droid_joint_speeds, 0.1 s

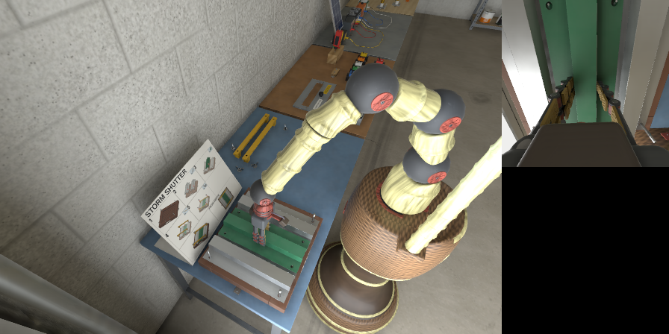R joints -38 19 37 94 0 31 37, 446 325 881, -1 -1 -100, 1 -100 1, 48. Torso joints 259. Base. Camera 226 769 1834, 34 -57 -75, -87 -49 -3

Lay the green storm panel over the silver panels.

[0.00, 0.05, 0.03, -0.02, 0.00, -0.06, 0.00, 0.50, 0.000, 0.000, 0.000, 0.00]
